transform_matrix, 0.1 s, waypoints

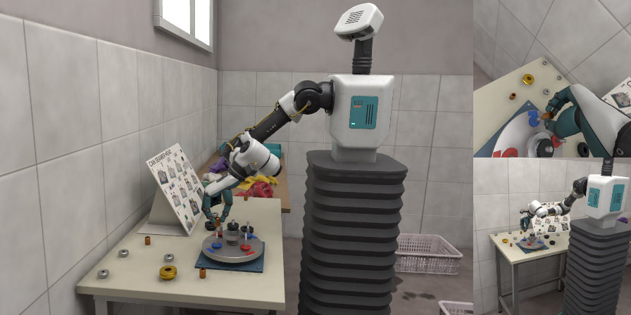R 301 -458 987, 0 0 -100, 18 -98 0, 11, tips 15 33 124, 24 59 125, 6 59 125, -10 42 57, -22 42 52. Base. Camera 1303 -315 1379, -98 -9 -20, -9 100 2
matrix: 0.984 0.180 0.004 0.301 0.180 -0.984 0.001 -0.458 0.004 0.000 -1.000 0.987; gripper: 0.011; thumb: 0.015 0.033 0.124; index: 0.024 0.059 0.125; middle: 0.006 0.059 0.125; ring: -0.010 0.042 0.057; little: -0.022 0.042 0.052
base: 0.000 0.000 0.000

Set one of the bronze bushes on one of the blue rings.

matrix: 0.986 0.169 -0.003 0.303 0.169 -0.986 0.003 -0.458 -0.003 -0.003 -1.000 0.980; gripper: 0.000; thumb: 0.016 0.039 0.123; index: 0.024 0.057 0.124; middle: 0.006 0.055 0.124; ring: -0.010 0.043 0.057
base: 0.000 0.000 0.001
